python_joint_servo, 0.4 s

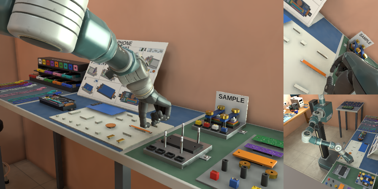R joints 71 74 -95 96 58 -36 39, 550 -371 28, 0 0 -100, 100 2 0, 3, tips 18 33 106, 18 60 108, 7 43 74, -10 40 66, -22 39 60. Torso joints 685. Base. Camera -48 -876 332, 72 65 -25, 68 -74 1
arm.servo_j([1.244, 1.290, -1.654, 1.681, 1.005, -0.628, 0.679])
arm.gripper.move(0.003)
arm.move_thumb(0.018, 0.033, 0.106)
arm.move_index(0.018, 0.060, 0.108)
arm.move_middle(0.007, 0.043, 0.074)
arm.move_ring(-0.010, 0.040, 0.066)
arm.move_little(-0.022, 0.039, 0.060)
torso.move(0.685)
base.move(0.000, 0.000, 0.000)

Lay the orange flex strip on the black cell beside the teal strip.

arm.servo_j([1.231, 1.285, -1.653, 1.679, 0.987, -0.617, 0.707])
arm.gripper.move(0.004)
arm.move_little(-0.021, 0.039, 0.060)
